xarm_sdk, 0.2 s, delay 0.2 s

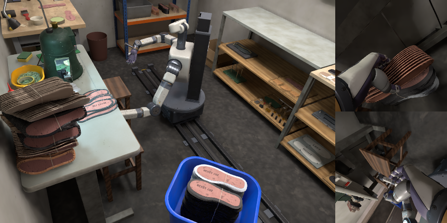R 519 -25 539, -3 95 31, 11 31 -94, 47, tips 15 16 124, 21 78 125, 4 78 125, -13 78 122, -28 80 110. L 558 695 259, 25 19 -95, -76 -57 -31, 69, tips 16 -2 124, 21 -87 125, 4 -85 125, -12 -85 122, -27 -87 109. Base. Camera -172 1945 1706, 11 -75 -65, -98 -20 6
right.set_servo_cartesian([518.6, -25.1, 539.0, -71.9, -6.7, -0.3])
right.set_gripper_position(415)
right.move_thumb(14.9, 15.8, 124.2)
right.move_index(21.1, 77.6, 125.4)
right.move_middle(3.7, 77.8, 124.8)
right.move_ring(-12.8, 77.7, 121.7)
right.move_little(-27.7, 79.8, 109.6)
left.set_servo_cartesian([557.7, 695.0, 259.2, -162.0, 0.1, -53.0])
left.set_gripper_position(607)
left.move_thumb(16.0, -2.0, 124.5)
left.move_index(20.9, -86.6, 125.4)
left.move_middle(4.0, -84.6, 125.4)
left.move_ring(-12.2, -85.3, 121.8)
left.move_little(-26.7, -87.2, 109.5)
base.move(0.0, 0.0, 0.0)

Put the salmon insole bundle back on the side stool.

right.set_servo_cartesian([518.6, -25.3, 538.7, -71.9, -6.7, -0.3])
right.set_gripper_position(413)
right.move_index(21.1, 77.4, 125.4)
right.move_ring(-12.8, 77.9, 121.7)
right.move_little(-27.7, 79.5, 109.6)
left.set_servo_cartesian([557.7, 695.0, 265.2, -161.9, 0.1, -53.0])
left.set_gripper_position(478)
left.move_thumb(15.8, -36.1, 121.5)
left.move_index(20.8, -66.7, 123.5)
left.move_middle(4.2, -73.9, 123.5)
left.move_ring(-12.2, -80.2, 121.5)
left.move_little(-26.4, -86.4, 109.6)
base.move(0.0, 0.1, 0.0)
